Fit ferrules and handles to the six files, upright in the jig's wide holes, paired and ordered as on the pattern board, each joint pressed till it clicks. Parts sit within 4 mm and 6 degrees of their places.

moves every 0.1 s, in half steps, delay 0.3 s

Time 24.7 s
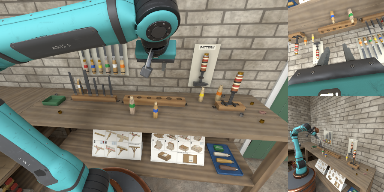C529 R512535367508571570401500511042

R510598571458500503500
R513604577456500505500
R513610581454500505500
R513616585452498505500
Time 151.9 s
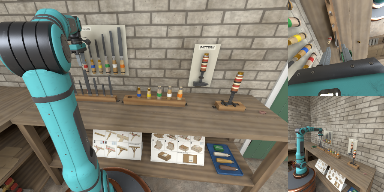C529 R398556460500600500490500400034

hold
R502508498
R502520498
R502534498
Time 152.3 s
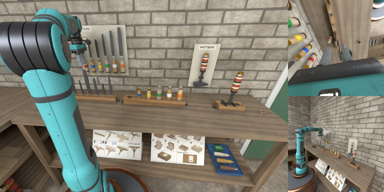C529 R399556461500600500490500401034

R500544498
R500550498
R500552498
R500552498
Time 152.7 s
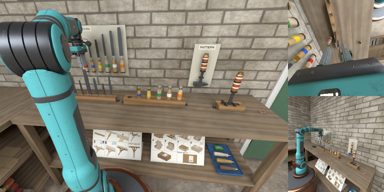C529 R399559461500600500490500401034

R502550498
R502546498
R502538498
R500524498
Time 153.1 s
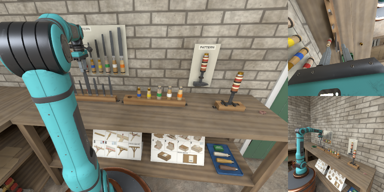C529 R399567461500600500490500401034

R500512498
hold
R500500498500500502466
hold
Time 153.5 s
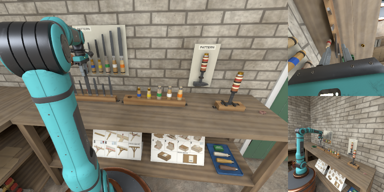C529 R399573461500600500490500401034

hold
hold
hold
hold
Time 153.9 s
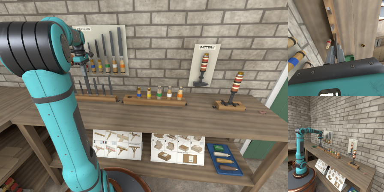C529 R399574461500600500490500401005

R502482498
R502464498
R504428496
R507400487502502500500
R528398457502510500500
R555414428502520500500
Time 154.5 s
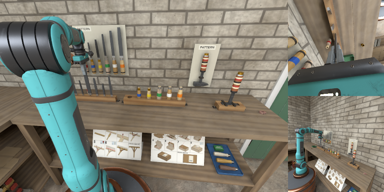C529 R399571461500600500490499401005

R592438419500520500500
R619454427
R637464450500502500500
R648468466500494498500
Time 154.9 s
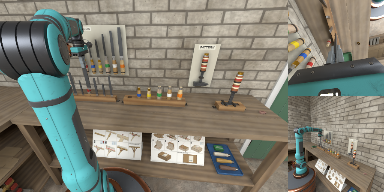C529 R403558455500600500484500401005

R652468476500490498500
R655468481500488498500
R656468486500488498500
R656466486500488498500
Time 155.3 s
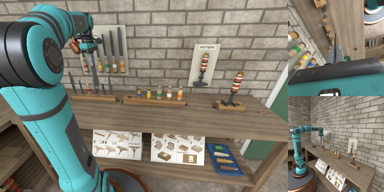C529 R423552447499600500482500402005

R656466486500488498500
R658466487500488498500
R658468487
R658468489500496500500
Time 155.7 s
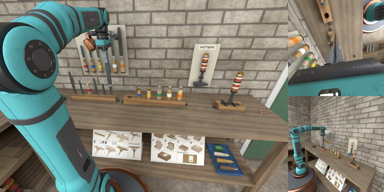C529 R446547445499600500488500401005

R658470489500502500500
R658470490500506500500
R658470490500508498500
R658470490500508498500
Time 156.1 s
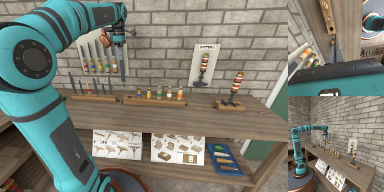C529 R470543443499600500492500400005

R658474491500508498500
R658476493500506498500
R659480495
R659482496500500498500
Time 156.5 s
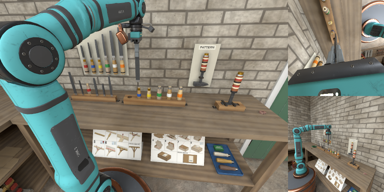C529 R493539442499600500489500401005

R661484499
R661486498500496498500
R662488501
R660490502500496498500
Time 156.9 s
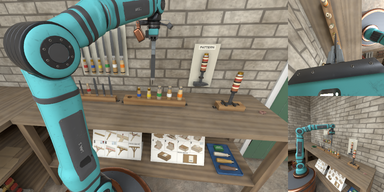C529 R517536441499600500487500401005

R655492501
R645492501500496500500
R619492500
R588494498
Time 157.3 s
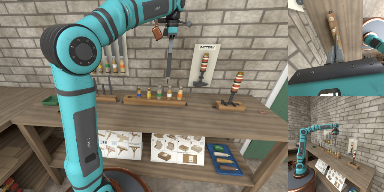C529 R538534441499600500488500401005

R552494499
hold
R508496497
hold
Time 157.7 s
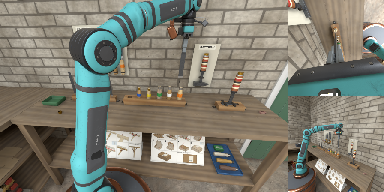C529 R559534442499600500490500401005

hold
hold
hold
hold
R498496496
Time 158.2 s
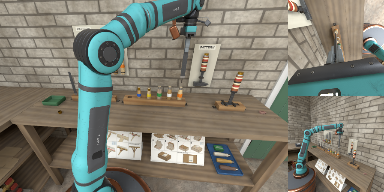C529 R561534442499600500490500401005

R496496496
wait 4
R498506496
R498518496
R498528496
R498532496
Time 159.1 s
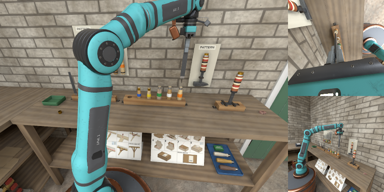C529 R561534442499600500490500401005

R498530498
R498528498
R498528498
R498532496
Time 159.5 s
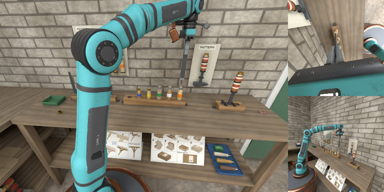C529 R561538442499600500490500401005

R498536496
R498538496
R500542498
R500542498
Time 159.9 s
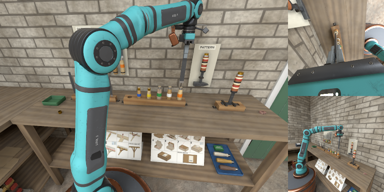C529 R561543442499600500490500401005

R500540498
R498534496
R500534498
hold
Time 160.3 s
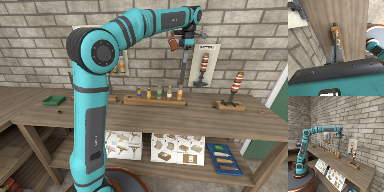C529 R561549442500600500490500401005

hold
hold
hold
R500526500
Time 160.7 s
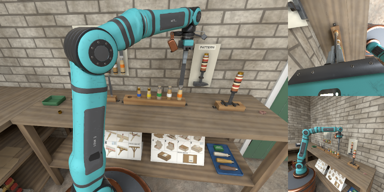C529 R560550441500600501490501401005

R500518500
R500504500
R500490500
R500482498
R498474496
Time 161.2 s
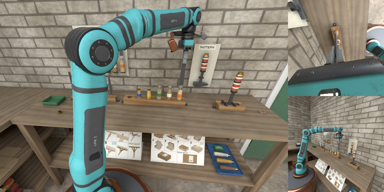C529 R560550441500600500490500401005

hold
R497480494
hold
hold
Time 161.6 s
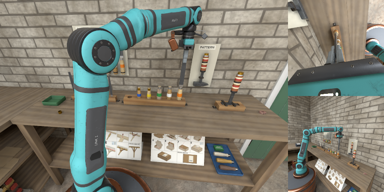C529 R561549442499600500490500401005

hold
R498494498
hold
hold
R498494498
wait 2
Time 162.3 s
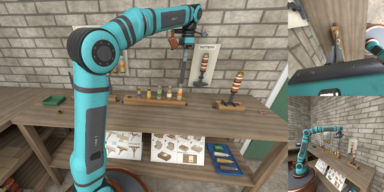C529 R561547442500600500490500401005

R498504498
R498514498
R498516498
R500512496500500500529
R500504496
hold
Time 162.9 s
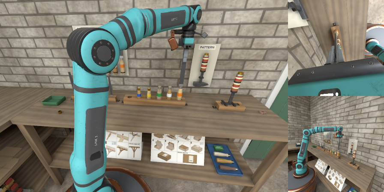C529 R561548442500600500490500401005

hold
R498496498
R498484498
R498464498
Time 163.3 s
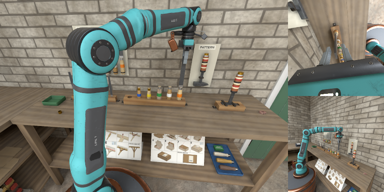C529 R561549442500600500490500401034

R494432499
R482408500
R444414504
R402442508
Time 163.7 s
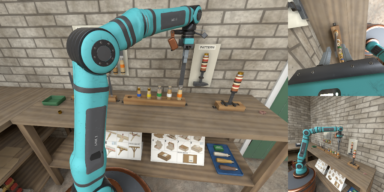C529 R561547442500600500490500401034

R368476511
R351500513
R347512513
R345518514
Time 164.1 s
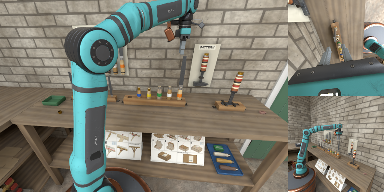C529 R552536443500600500490500401034

R345518514
R345520514
R345520514
R345520514
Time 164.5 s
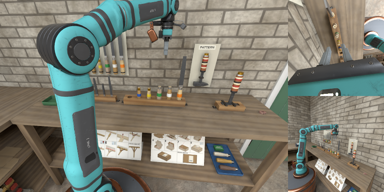C529 R529537445500600500490500401034

R345520514
R345520514
R345520514
R345520516
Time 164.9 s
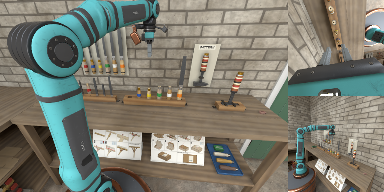C529 R506541448500600500490500401034

R345518516
R345520516
R345520516
R345520514
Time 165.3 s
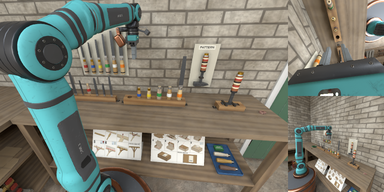C529 R483544451500600500490500401034

R345520516
R345520516
R345520516
R345520516
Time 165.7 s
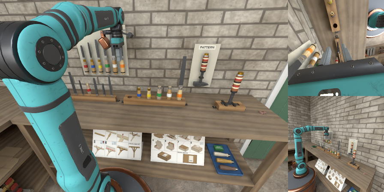C529 R460548453500600500490500401034

R345520516
R343520516
R343520518
R343520516
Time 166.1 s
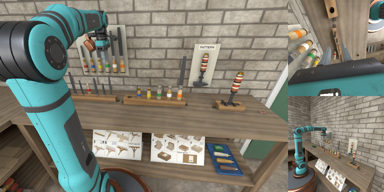C529 R436551456501600500490500401034

R345520516
R345520516
R345520518
R345520518
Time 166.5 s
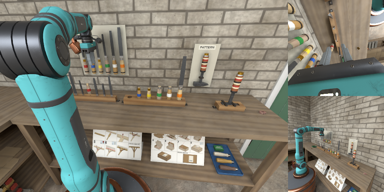C529 R413554458500600500490500401034

R349522517
R359518516
R385516512
R414510509
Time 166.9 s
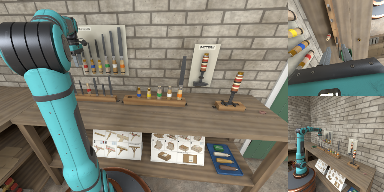C529 R390558461500600500490500401034

R450506505
hold
R492500501
R498498500
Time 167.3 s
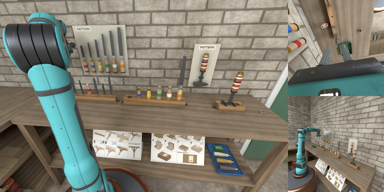C529 R372560463500600500490500401034

hold
hold
hold
hold
R504498498
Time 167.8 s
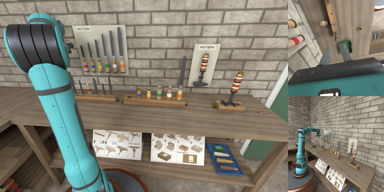C529 R370561463500600500490500401034

R504500498
hold
hold
R502498500
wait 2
R502508498
R504520498
R504534498
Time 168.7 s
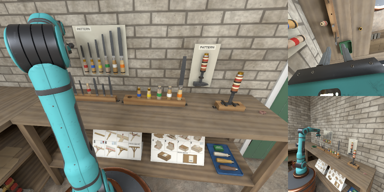C529 R370561463500600500490500401034

R504546498
R502550498
R502552498
R502552500
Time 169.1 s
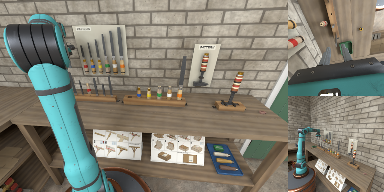C529 R371564463500600500490500401034

R502550500
R502546500
R502538498
hold
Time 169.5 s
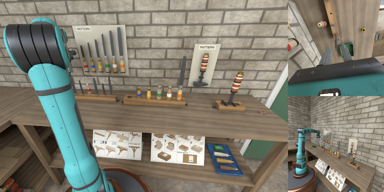C529 R371572463500600500490500401034

hold
R500502498
R500500498500500500467
hold
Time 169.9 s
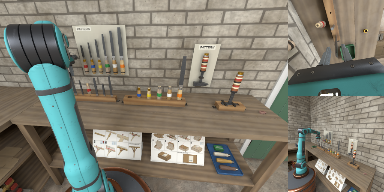C529 R371578463500600500490500401034

hold
hold
hold
hold
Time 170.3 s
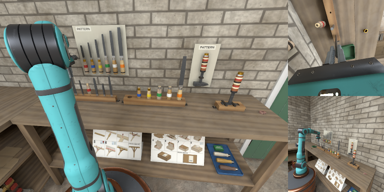C529 R371579463500600500490500401006

R502484498
R502464498
R504428496
R509400489
R532394463502504500500
R558406436502506500500
